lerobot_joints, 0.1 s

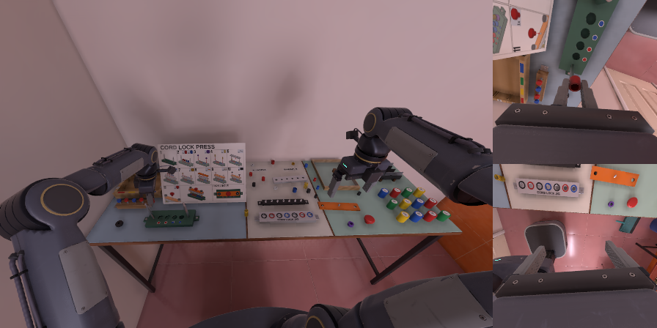R joints 13 -1 -2 91 -19 85 -14, 358 -390 327, 0 0 -100, 0 -100 0, 110. L joints 5 47 10 64 -41 76 -69, 593 290 153, -3 21 -98, -99 -12 0, 21. Torso joints 492. Base. Camera 57 -16 734, 76 -14 -64, -18 -98 0
{"right_j1.pos": 12.7, "right_j2.pos": -1.1, "right_j3.pos": -2.0, "right_j4.pos": 91.2, "right_j5.pos": -19.5, "right_j6.pos": 84.9, "right_j7.pos": -13.8, "right_grip.pos": 100, "left_j1.pos": 5.5, "left_j2.pos": 47.2, "left_j3.pos": 10.2, "left_j4.pos": 64.3, "left_j5.pos": -40.8, "left_j6.pos": 76.2, "left_j7.pos": -68.6, "left_grip.pos": 19, "t1.pos": 492.4, "forward.pos": 0.0, "left.pos": 0.0, "turn_left.pos": 0.0}

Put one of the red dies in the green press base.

{"right_j1.pos": 12.7, "right_j2.pos": -1.1, "right_j3.pos": -2.0, "right_j4.pos": 91.2, "right_j5.pos": -19.5, "right_j6.pos": 84.9, "right_j7.pos": -13.8, "right_grip.pos": 100, "left_j1.pos": 6.2, "left_j2.pos": 49.2, "left_j3.pos": 9.4, "left_j4.pos": 66.3, "left_j5.pos": -41.5, "left_j6.pos": 72.3, "left_j7.pos": -67.1, "left_grip.pos": 0, "t1.pos": 492.3, "forward.pos": 0.1, "left.pos": 0.1, "turn_left.pos": 0.0}
